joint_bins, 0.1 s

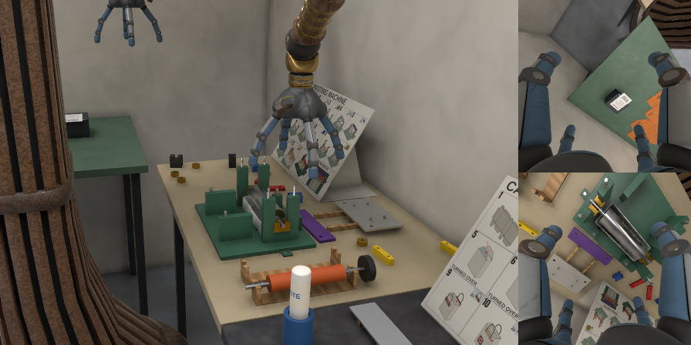R joints 44 89 -126 118 70 -59 -9, 530 -194 183, 0 0 -100, 2 100 0, 195, tips 0 -107 179, 114 0 177, 0 107 179, -117 0 177. L joints 14 93 100 130 -86 -80 -54, 204 661 383, 0 0 -100, 0 -100 0, 195, tips 0 110 179, 110 0 179, 0 -110 179, -110 0 179. Torso joints 544. Base. Camera 51 -1338 605, 30 89 -35, 95 -31 2

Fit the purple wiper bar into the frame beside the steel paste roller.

128 128 128 128 128 128 128 255 128 128 128 128 128 128 128 128 128 128 128 128 128 128 128 128 128 128 128 255 128 128 128 128 128 128 128 128 128 128 128 128 128 128 128 128
